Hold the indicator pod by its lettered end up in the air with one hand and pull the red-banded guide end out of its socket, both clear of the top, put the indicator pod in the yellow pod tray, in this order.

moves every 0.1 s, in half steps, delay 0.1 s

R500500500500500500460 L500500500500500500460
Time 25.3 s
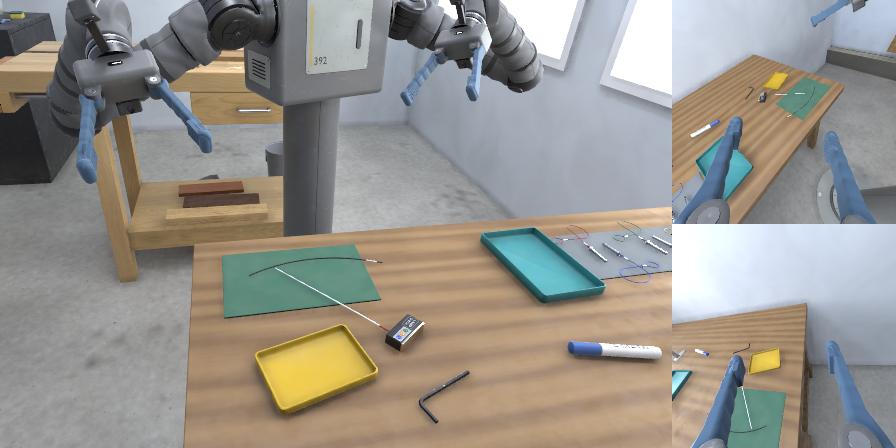C531 R448557376547545424412514454124e374578476 L553556461459557429428528564124e632560557

R514506502502498502460 L500508486500500500460
R538516506504494504460 L500522466502500502460
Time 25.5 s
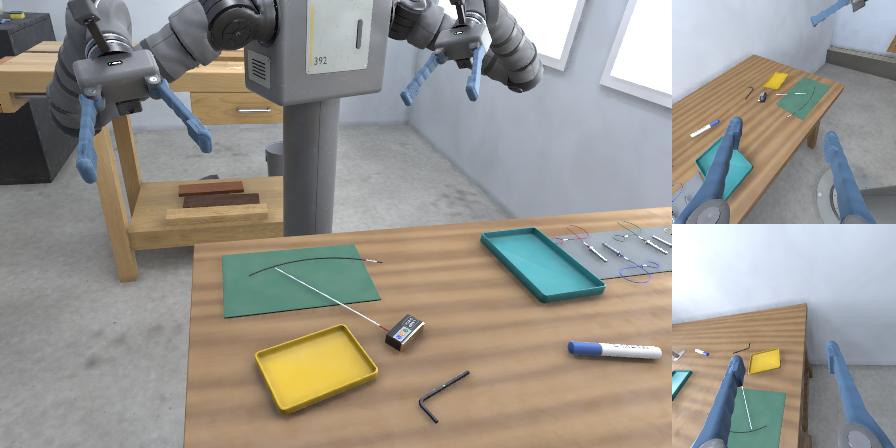C531 R449558376547545424412513454117e374578476 L553556460459557429428528564124e632560556

R569528512507488511460 L499540437504500504500
R597540517512482518460 L498556413503500506460
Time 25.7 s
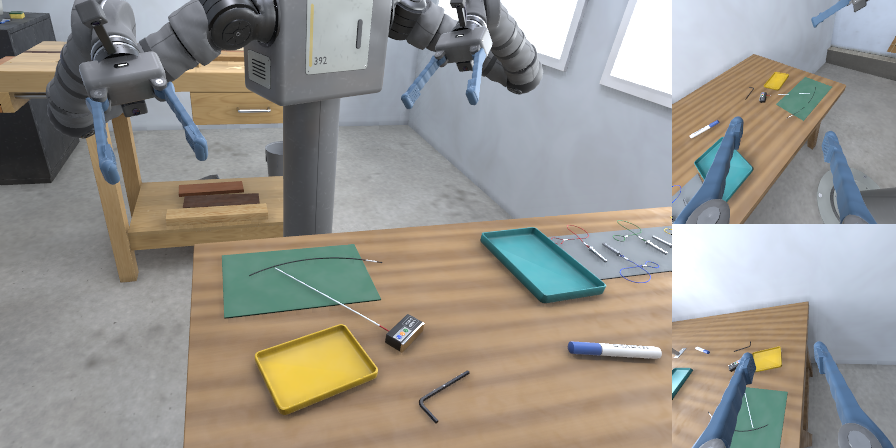C531 R453559377548548426413512452084e374576473 L553559456459558429428526564100e631562554

R616550522516478522460 L496568395503500508460
R630554525519472526460 L496576383505500509472
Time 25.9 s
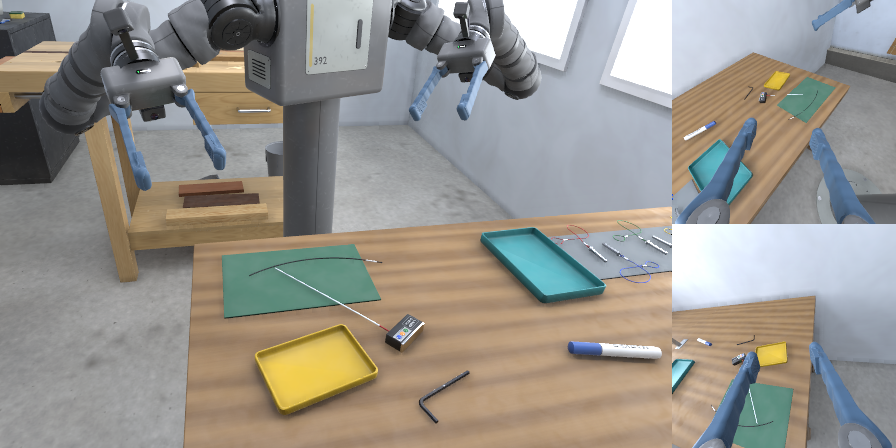C531 R462563378549553431415509447055e373571467 L552564448457557430427524564070e629565549

R632556528521470529475 L494580380507498511500
R632556528521468531500 L494580380507498511500
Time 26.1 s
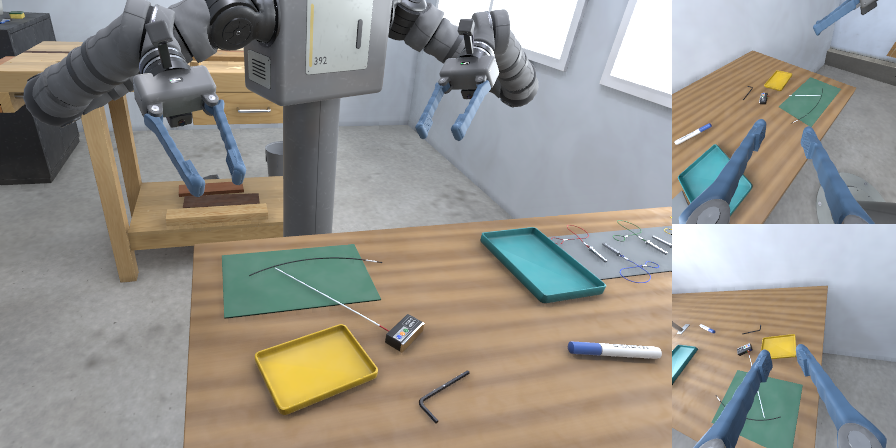C531 R474568380550561438419506441030e373561456 L552570438455558432427521565056e625569543

R622554526519470528500 L495576387507498511500
R602548520517476524500 L494568399505498511500
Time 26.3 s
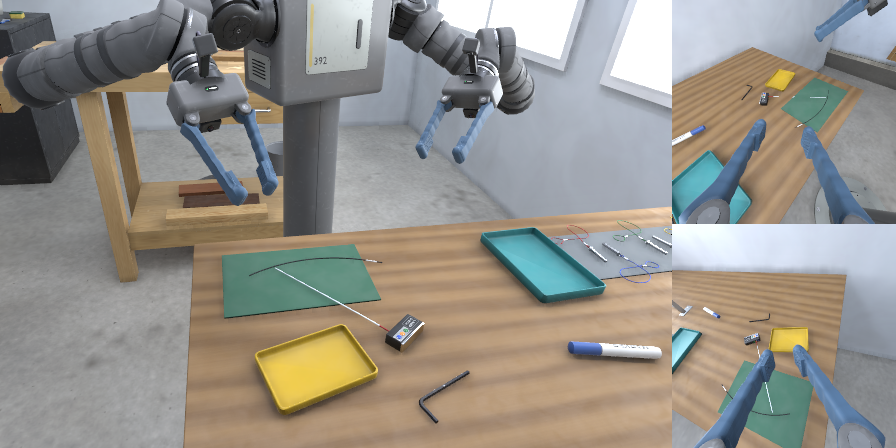C531 R484572382549568446425503434030e376546445 L551576429454558433426517565056e622572538

R587542516514480520500e569262411 L495560409505498509500
R581538515514482518500e591292424 L493560409503498508500
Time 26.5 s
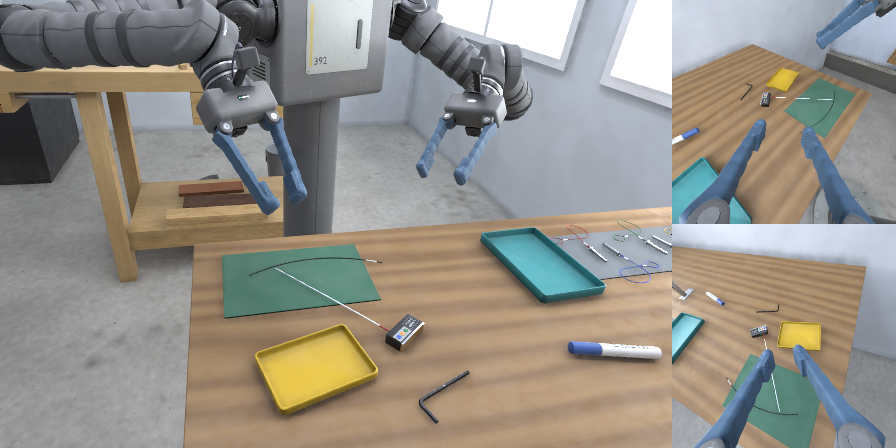C531 R492575383547573451428500431030e380525437 L551582421452558434426514565056e618575533

R586538518513482514500e611340430 L492566398505498511500
R586536518511486511500e610388438 L487576388507500511500
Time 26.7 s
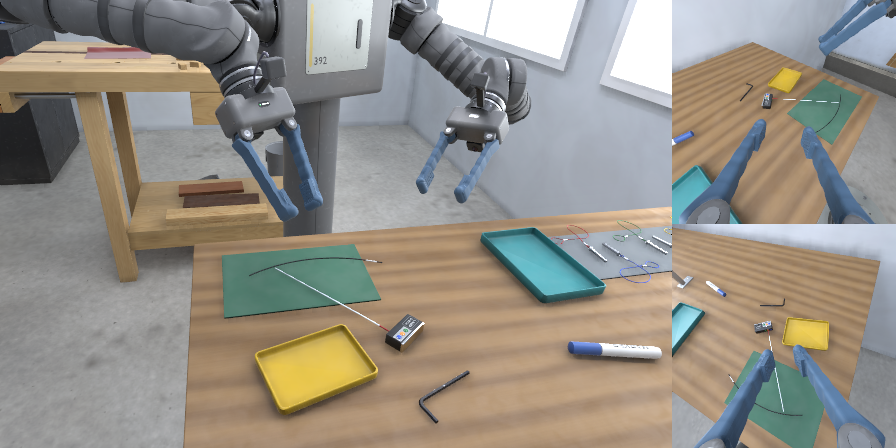C531 R498579384546577456431499427030e388510431 L550587413451557434425511566056e614576528

R575530517507490505500e592430450 L484580381507500511500
R553522514e564464467 L480580381505498511500
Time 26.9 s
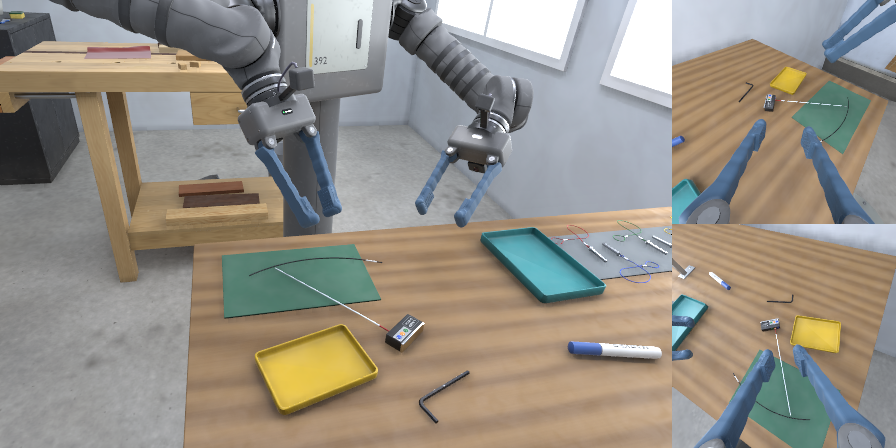C531 R504581386545580459433499425030e397503426 L549593404449557436425507566056e609578522

R531512508e534486484 L478580383505498511500
Re513498493 L474576392503498508500
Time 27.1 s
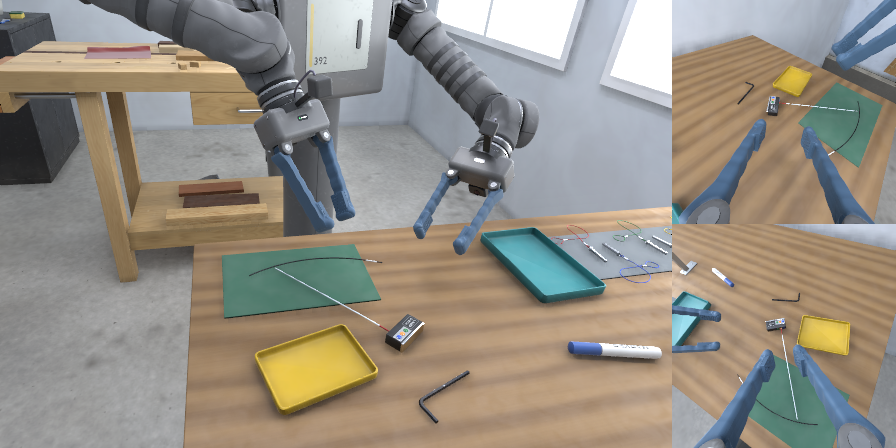C531 R508583387545580460434500425030e401501425 L547600394447557437425503566056e602579515

L473568404503498506500
R502500500500498500500 L473556424
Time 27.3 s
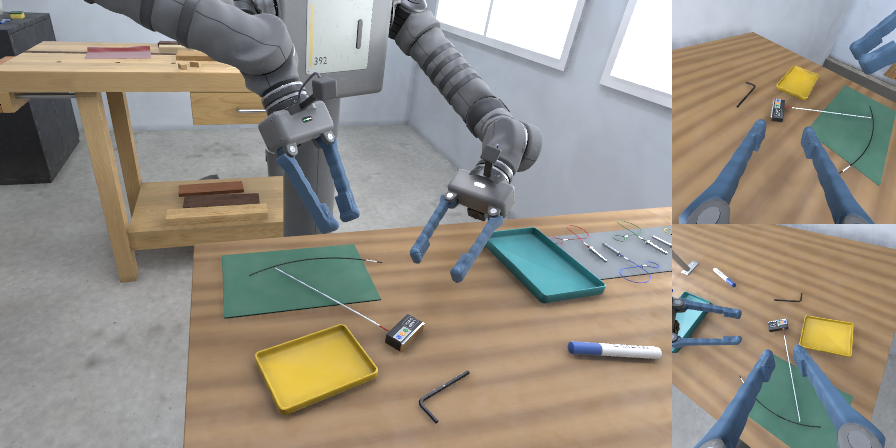C531 R508583387545580460434500425030e401501424 L545606386445556438425501566056e595579508

L475544443
L480530461
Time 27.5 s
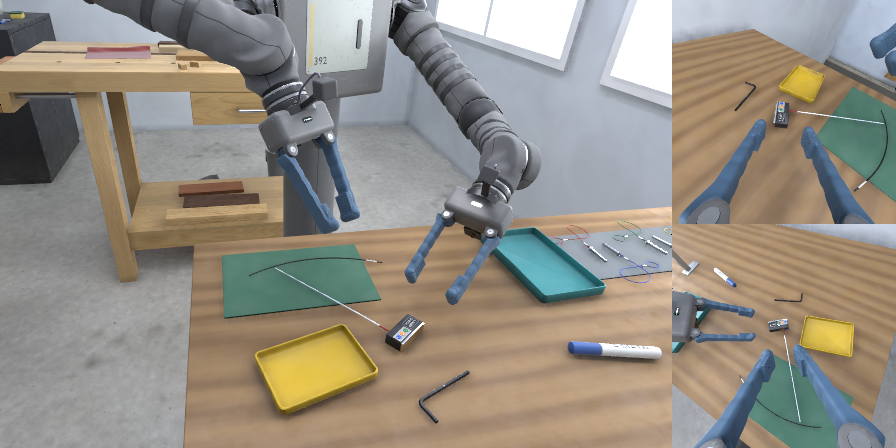C531 R508583387545580461435500424030e401501424 L542610381445556438425500566056e590578504

hold
L495506489
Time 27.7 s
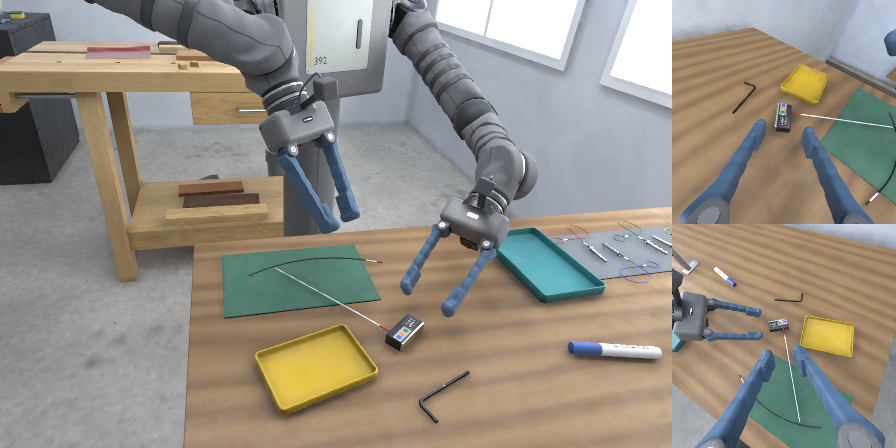C531 R508583387546580461435500424030e401501424 L541612379445556438425500566056e588578502

hold
hold
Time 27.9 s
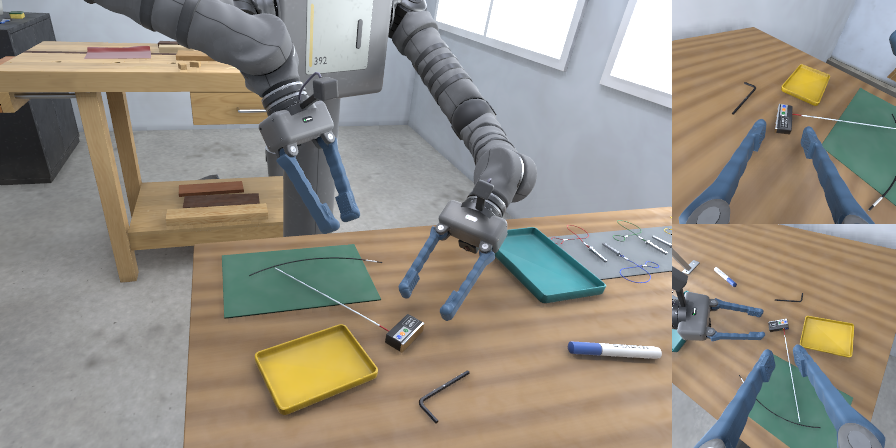C531 R508583387546580461435500424030e401501424 L541612378446556437425500566056e587578502

hold
L491508491502498500500
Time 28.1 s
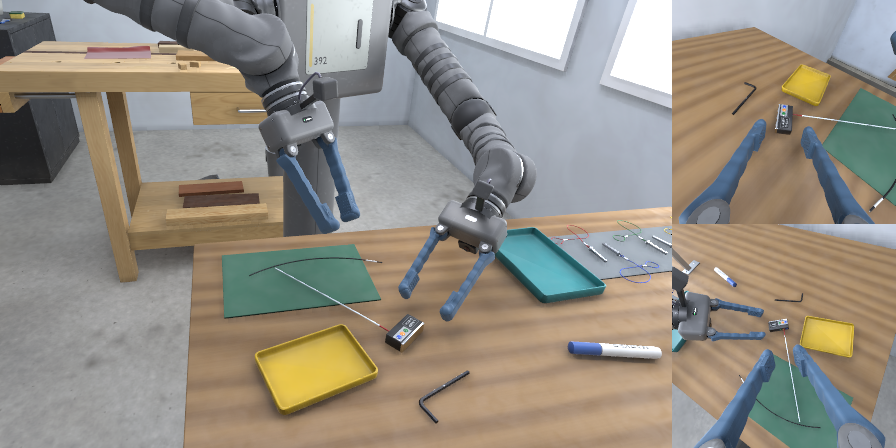C531 R508583387546580461435500424030e401501424 L541612378446556437425500566056e587578502

L482516482502496498500
L477522475502496498500
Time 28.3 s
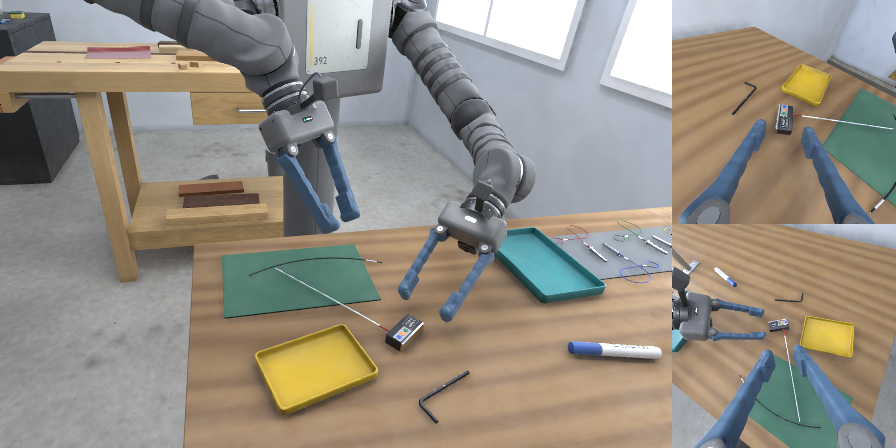C531 R508583387546580461435500424030e401501424 L540613377446556437424500565056e586577501

L479522475502496498500
L482518480
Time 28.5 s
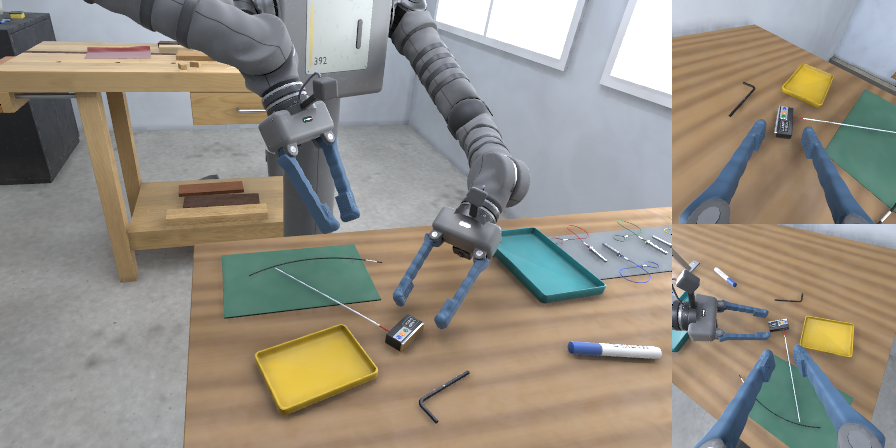C531 R508583387546580461435500424030e401501424 L538615375447557437423500564056e583577499

L486514484
hold
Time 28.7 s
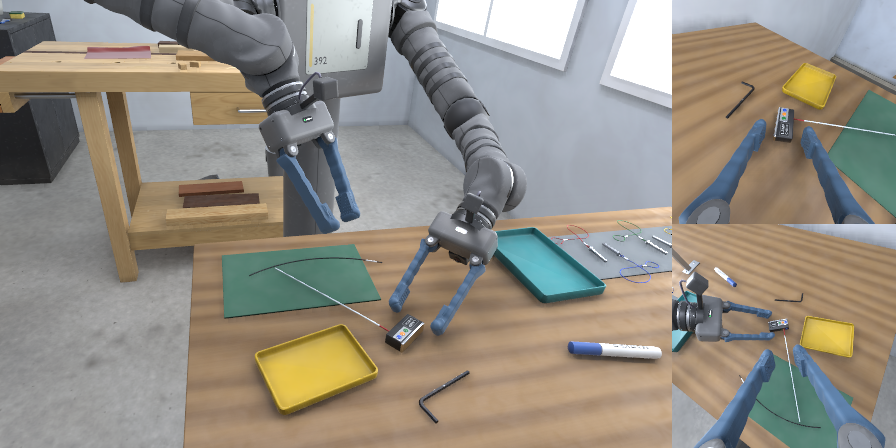C531 R508583387546580461435500424030e401501424 L537616374447557437423500564056e581576497

hold
L500502498
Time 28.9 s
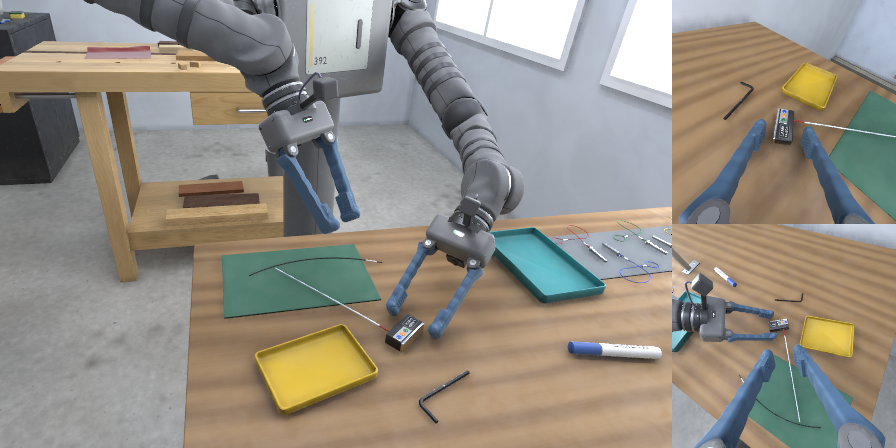C531 R508583387546580461435500424030e401501424 L536616373448557437423500564056e580576497

L500502498500500500460
L500502498500500500460
L500500500500500500460
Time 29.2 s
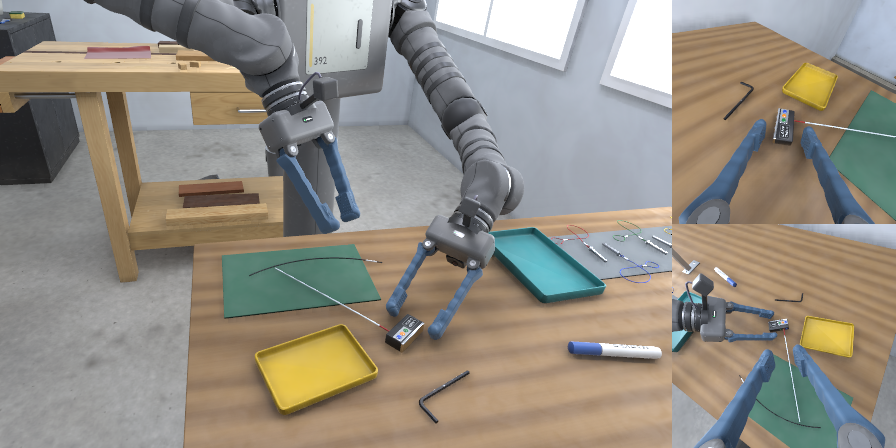C531 R508583387546580461435500424030e401501424 L536617373448557437423500564056e580576497

hold
L500500500500500500462
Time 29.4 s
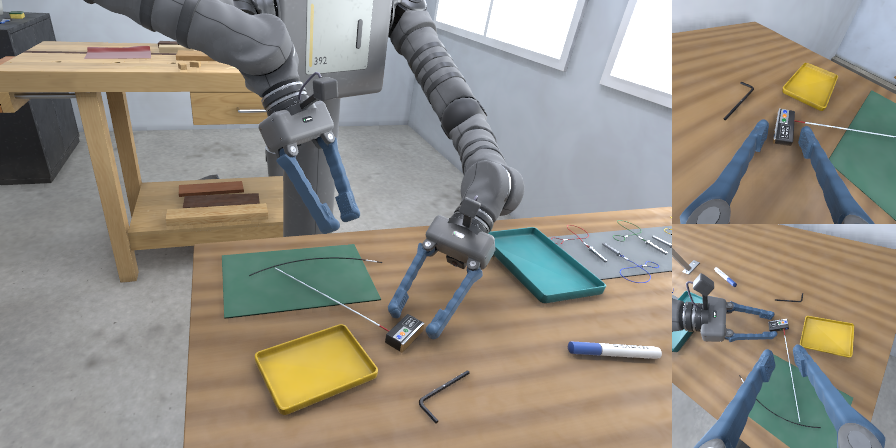C531 R508583387546580461435500424030e401501424 L536616373448557437423500564029e580576497

hold
hold
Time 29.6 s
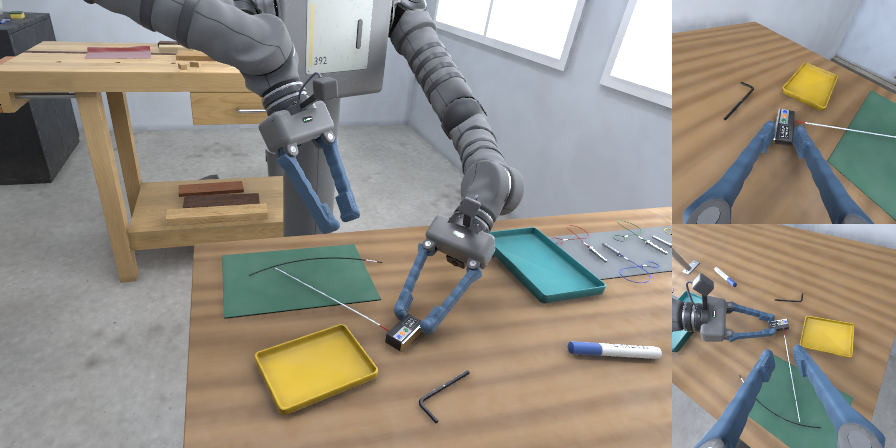C531 R508583387546580461435500424030e401501424 L536617373448557437423500564028e580576497

hold
R511498491500500500480 L500486500
R525498479 L500470500
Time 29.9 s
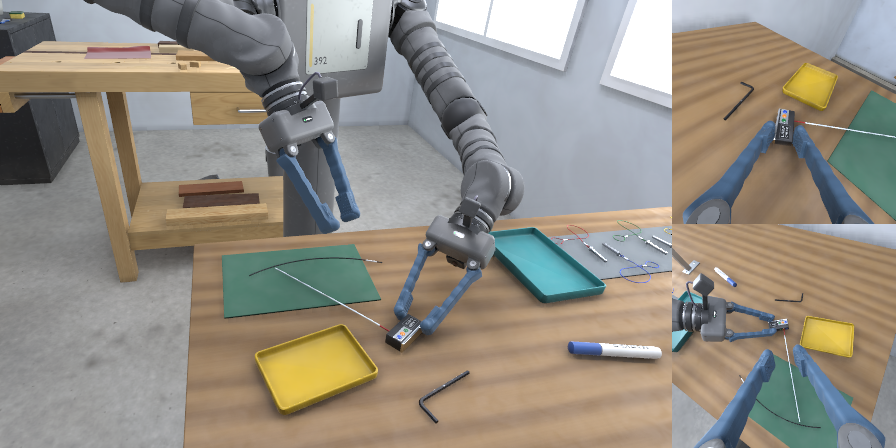C531 R509583386546580461435500424030e402501424 L536616373448557437423500564028e580576497

R540502464500498500500 L500446500
R552506456 L500428500
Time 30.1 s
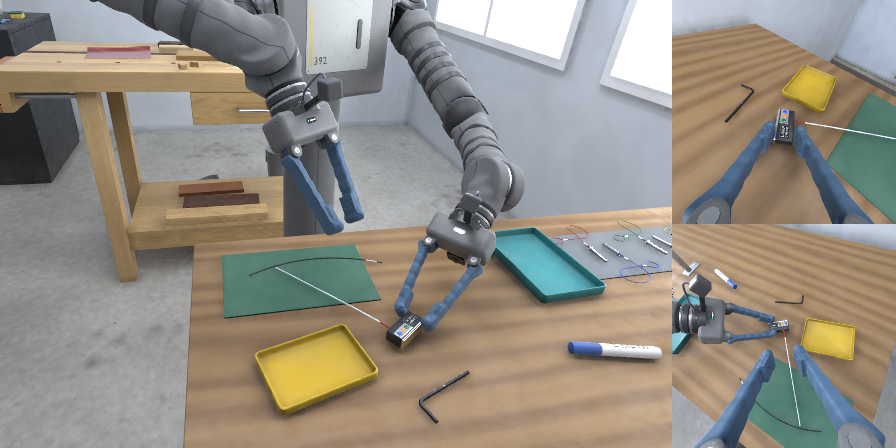C531 R511583384546580461435500424025e405499423 L536613373448557437423500564028e581575497

R552514456 L500416500e523474495
R547518461500498500500 L500412500
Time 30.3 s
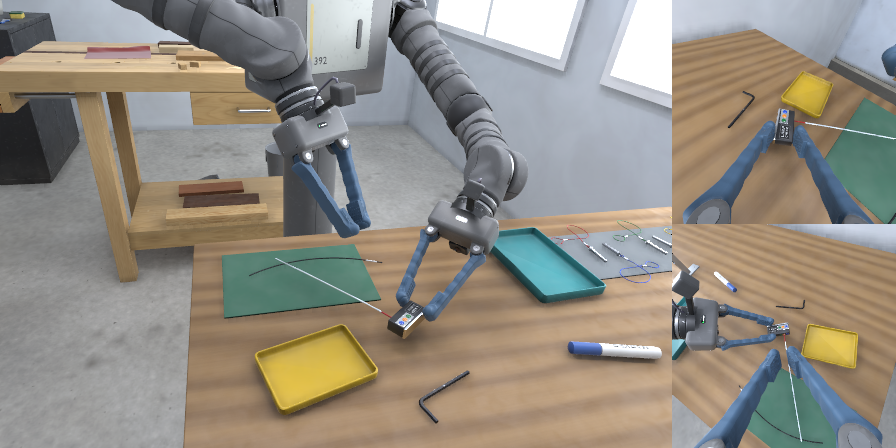C531 R516584380546580461435500424010e411498420 L536606373448557437423500564028e583573496

R536520472 L500420500
R525518479 L500430500
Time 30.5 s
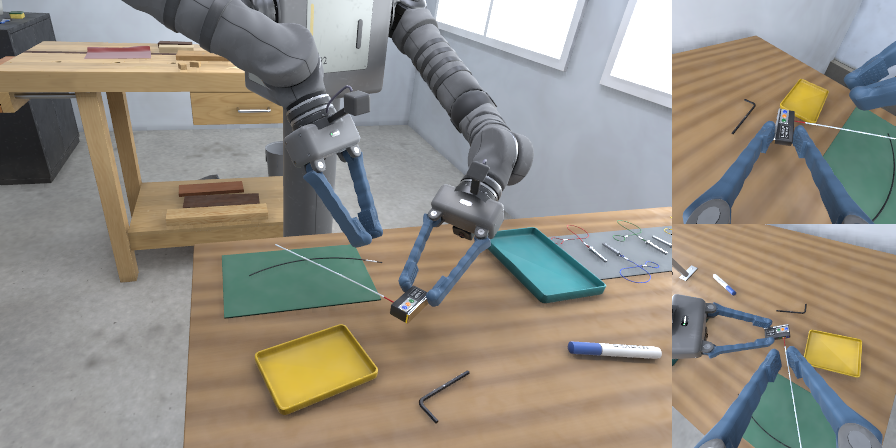C531 R519585377546580462436500423010e415498418 L536599373448557437423500564028e585570496

R514514487 L500448502
L500462502
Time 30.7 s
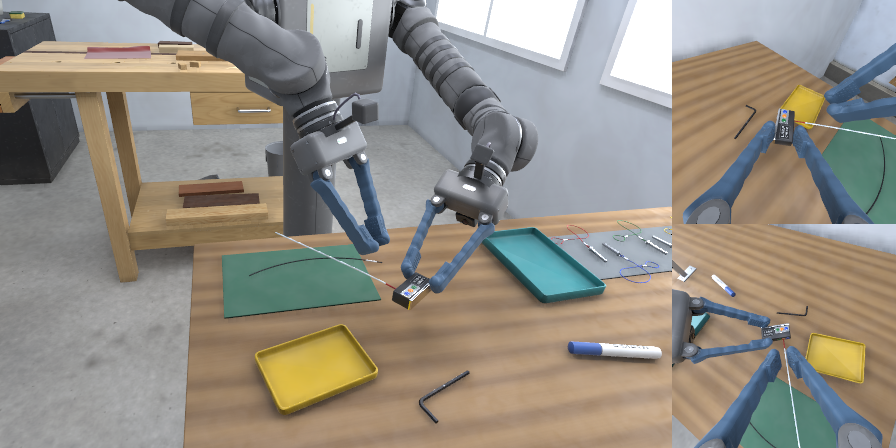C531 R520587376546580462436500423010e417498417 L536594373448557437423500564028e586568495

R502502498 L500478502
hold
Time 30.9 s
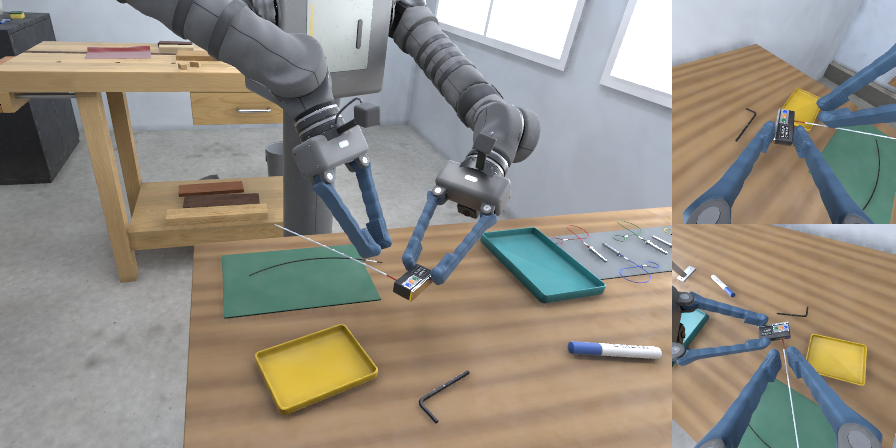C531 R521587376546580462436500423010e417498417 L536592373448557437423500564028e587567495

hold
hold
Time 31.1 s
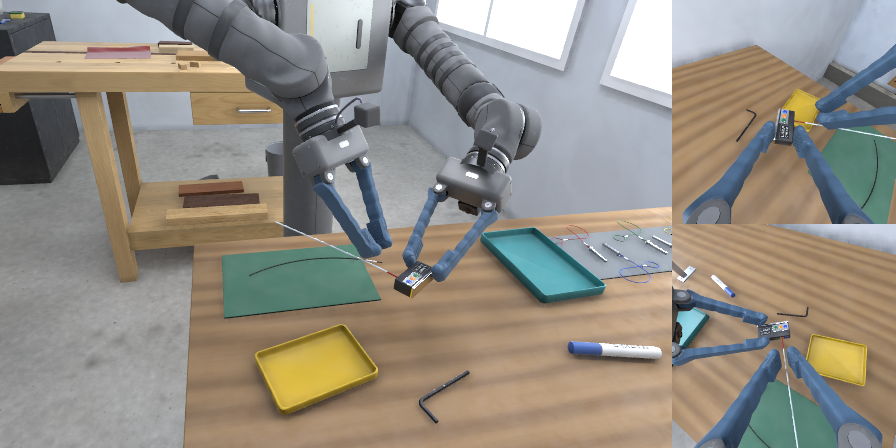C531 R521587376546580462436500423010e417498417 L536592373448557437423500564028e587567495

hold
R507512495
R513524489
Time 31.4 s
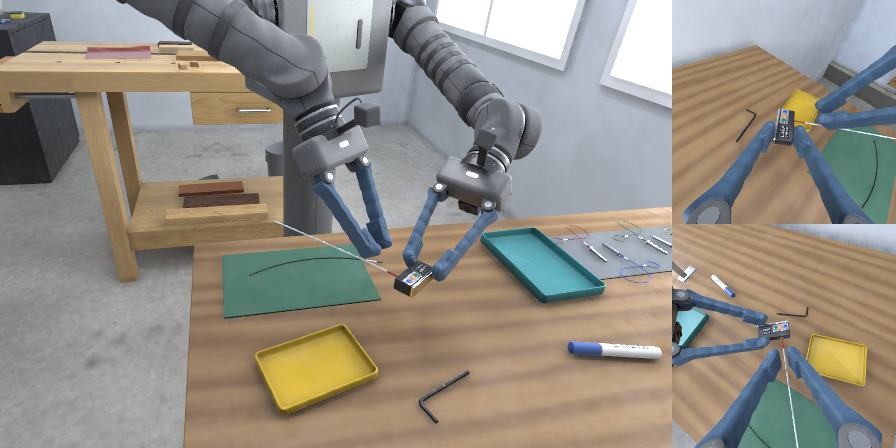C531 R521587376546580461436500423010e418498417 L536592373448557437423500564028e587567495

R520532486500502500500
R520532486
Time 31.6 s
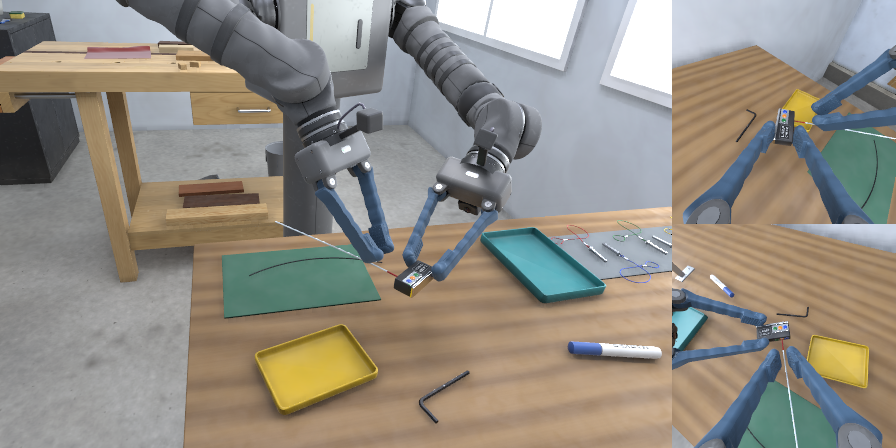C531 R522590375546580461436500423010e420499416 L536592373448557437423500564028e587567495

R518528488
R513524489e527504491
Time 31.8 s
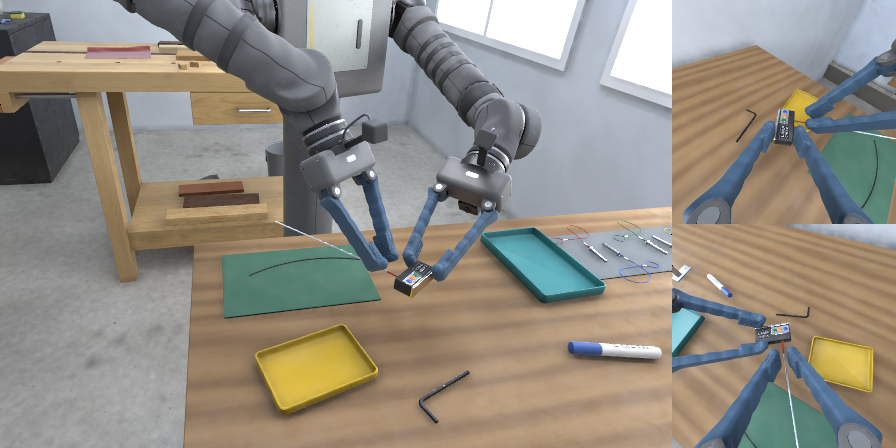C531 R524592374546580461435500424010e422500415 L536592373448557437423500564028e587567495

R511518491e525496495
R507514495e521492496
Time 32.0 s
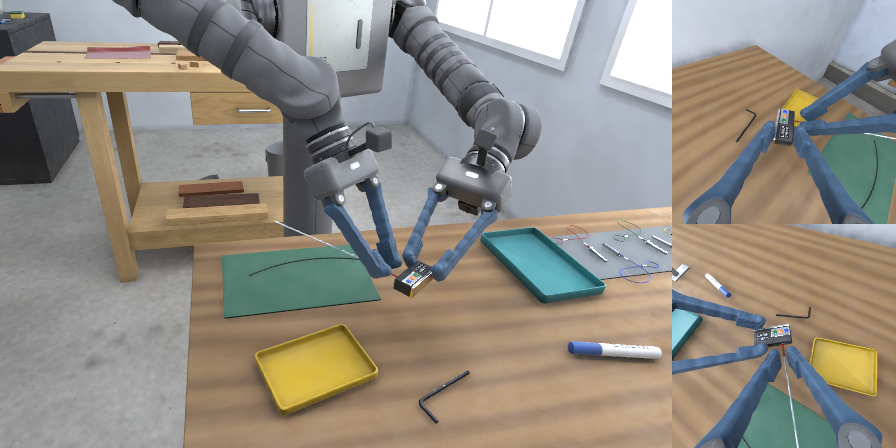C531 R525594373546580461435500424010e424500414 L536592373448557437423500564028e587567495

R504508496e514492498
hold
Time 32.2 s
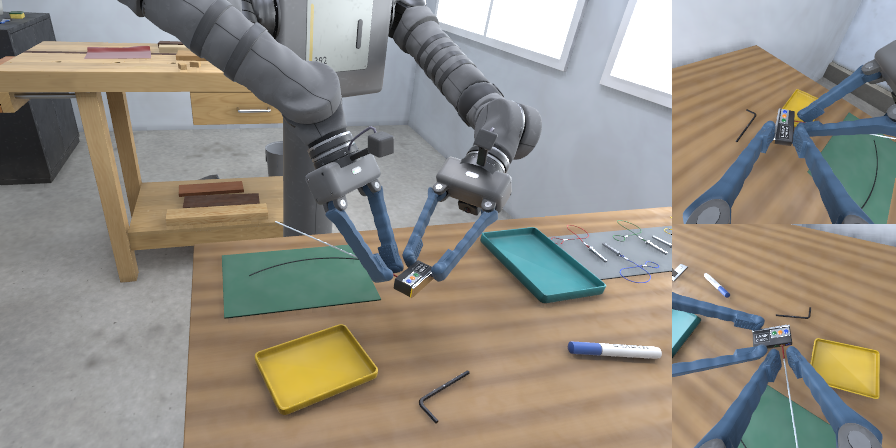C531 R525595372546580461435500424010e426499414 L536592373448557437423500564028e587567495

hold
R500500500500500500490
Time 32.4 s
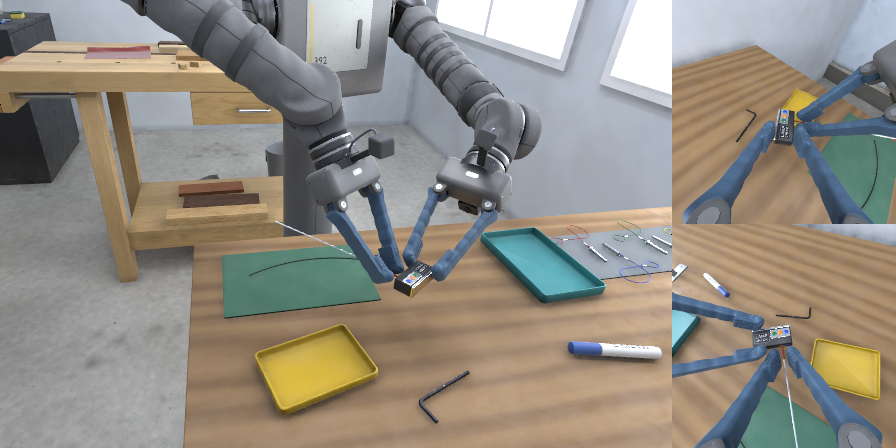C531 R526595372546580461435500424010e426499414 L536592373448557437423500564028e587567495

hold
hold
hold
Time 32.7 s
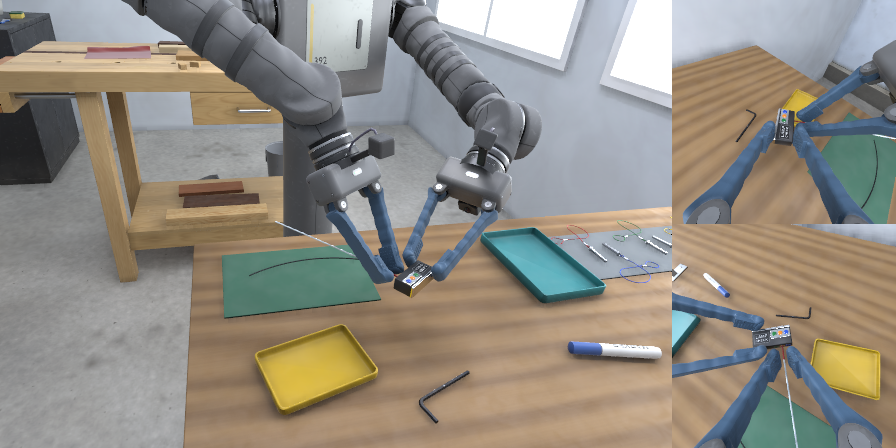C531 R525595372546580461435500424005e426499414 L536592373448557437423500564028e587567495

hold
hold
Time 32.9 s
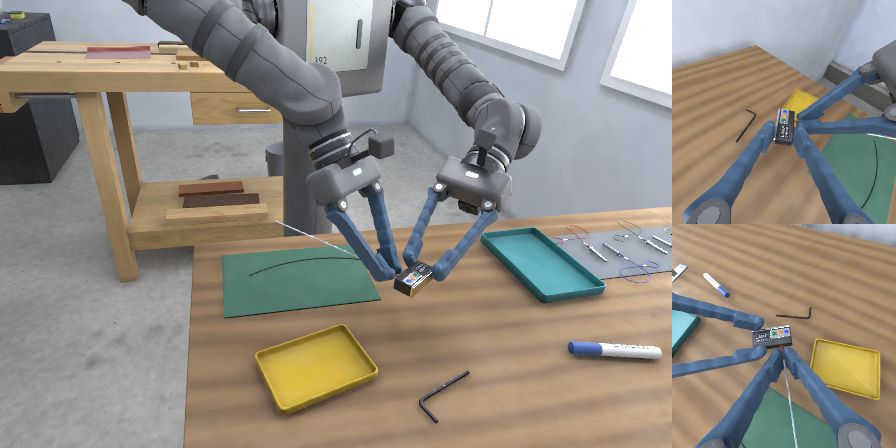C531 R525595372546580461435500424000e426499414 L536592373448557437423500564028e587567495

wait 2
R496500504
R491500509
R484500514
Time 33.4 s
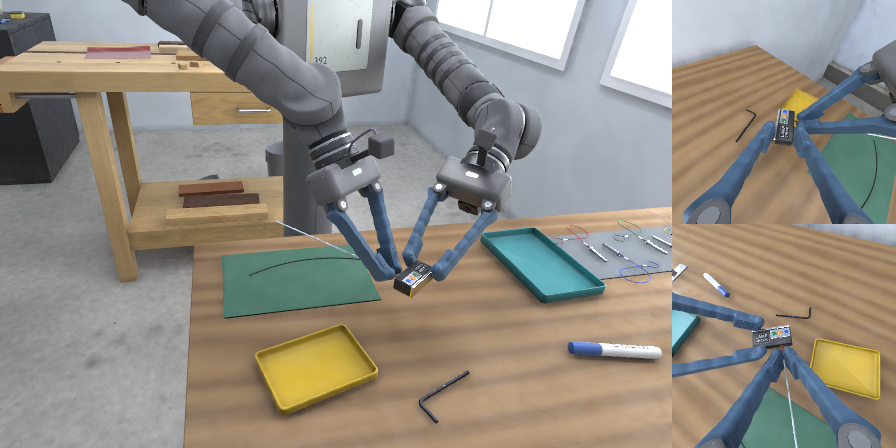C531 R525595373546580461435500424000e426499414 L536592373447557437423500564028e587567495

R478500520 L502500498
R473500521
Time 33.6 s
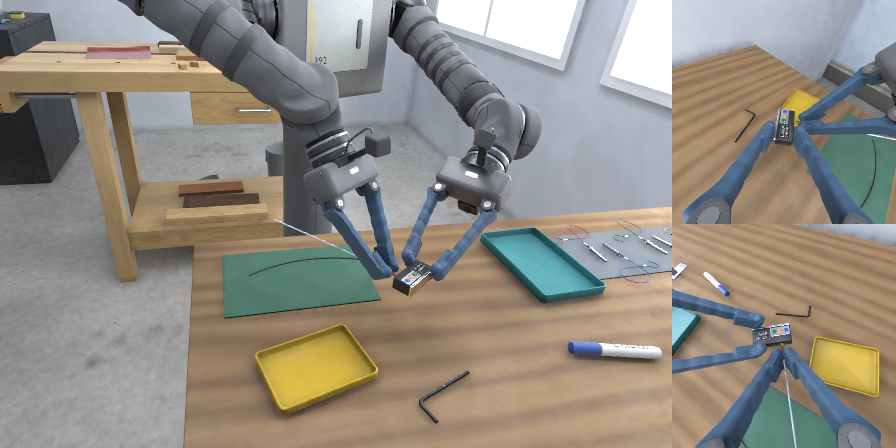C531 R524595374546580461435500424000e424499414 L536592373447557437423500564028e587567495

R475500521
R482500514
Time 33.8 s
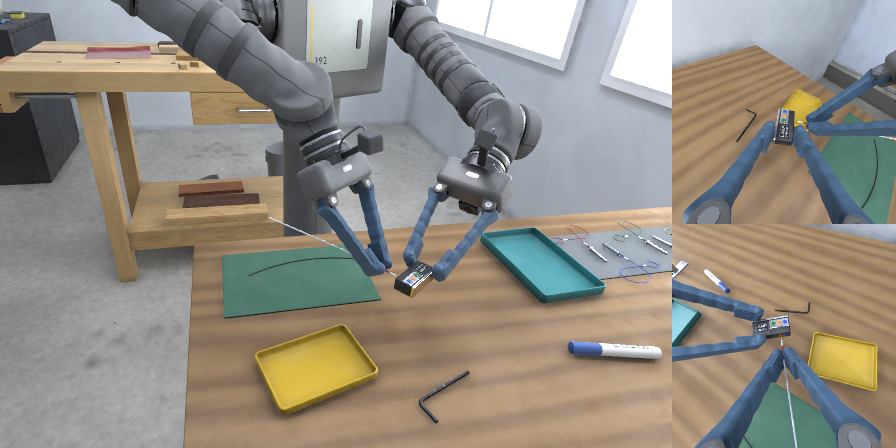C531 R521595376546580461435500424000e421500415 L536592373448557437423500564028e587567495

hold
hold
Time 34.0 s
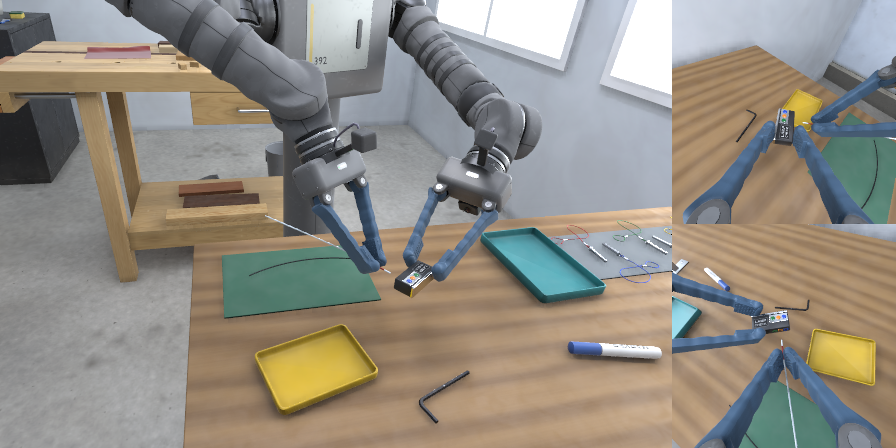C531 R520595377546580461435500424000e420500415 L536592373448557437423500564028e587567495

hold
hold
R500518500
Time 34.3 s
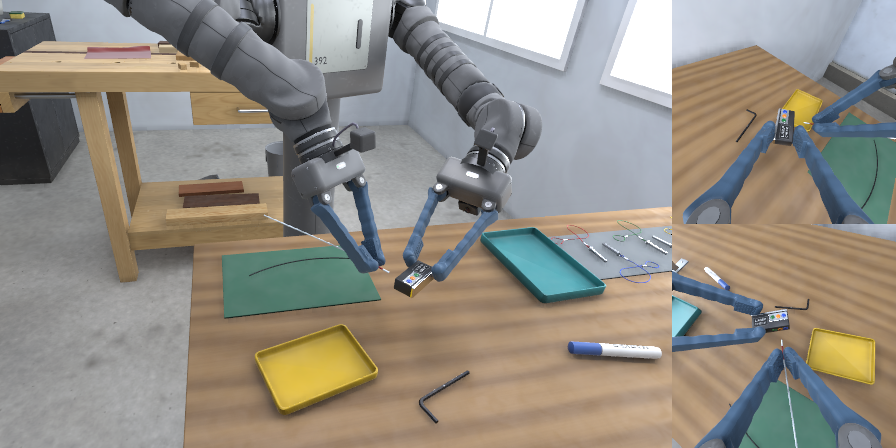C531 R520595377546580461435500424000e420500416 L536592373448557437423500564028e587567495

R502540498
R507564493e524534483
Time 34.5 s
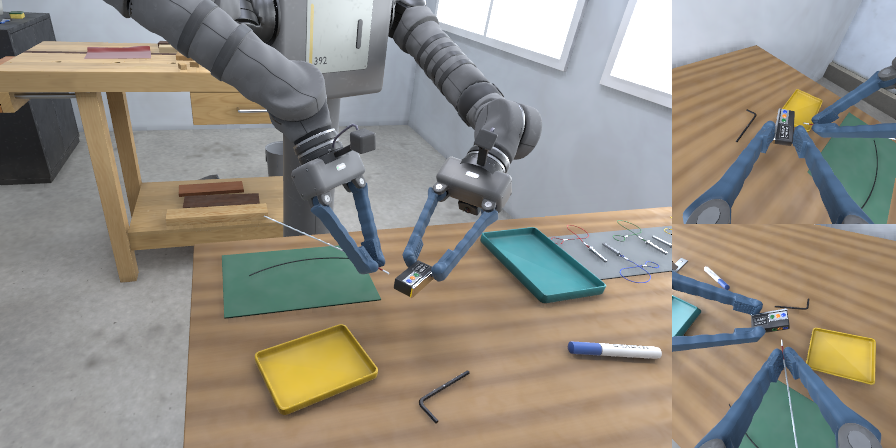C531 R520597377546580461435500424000e421501415 L536592373448557437423500564028e587567495

R512576487e539532478
R514578487500498500500e541534479
